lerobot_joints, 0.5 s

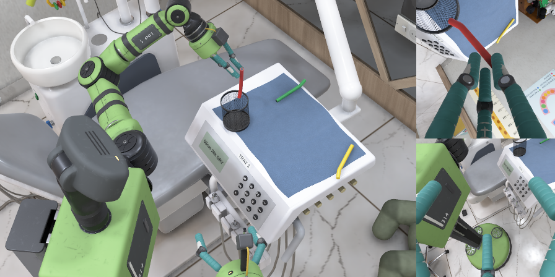R joints 77 35 -28 104 -42 89 -43, 329 -54 1421, -39 84 -37, 82 50 28, 102. L joints 100 127 -70 106 -67 86 116, 269 551 1245, 61 -15 -78, 63 69 35, 16. Torso joints 849. Camera 478 -560 2446, -17 58 -80, 98 14 -10
{"right_j1.pos": 77.3, "right_j2.pos": 34.6, "right_j3.pos": -27.5, "right_j4.pos": 103.9, "right_j5.pos": -42.2, "right_j6.pos": 88.8, "right_j7.pos": -43.2, "right_grip.pos": 100, "left_j1.pos": 100.5, "left_j2.pos": 126.5, "left_j3.pos": -70.1, "left_j4.pos": 106.4, "left_j5.pos": -67.2, "left_j6.pos": 85.9, "left_j7.pos": 115.6, "left_grip.pos": 16, "t1.pos": 849.4}

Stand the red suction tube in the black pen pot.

{"right_j1.pos": 77.4, "right_j2.pos": 34.6, "right_j3.pos": -27.6, "right_j4.pos": 103.8, "right_j5.pos": -42.2, "right_j6.pos": 88.7, "right_j7.pos": -43.1, "right_grip.pos": 100, "left_j1.pos": 102.8, "left_j2.pos": 130.4, "left_j3.pos": -79.3, "left_j4.pos": 108.7, "left_j5.pos": -69.0, "left_j6.pos": 79.6, "left_j7.pos": 111.1, "left_grip.pos": 0, "t1.pos": 848.9}
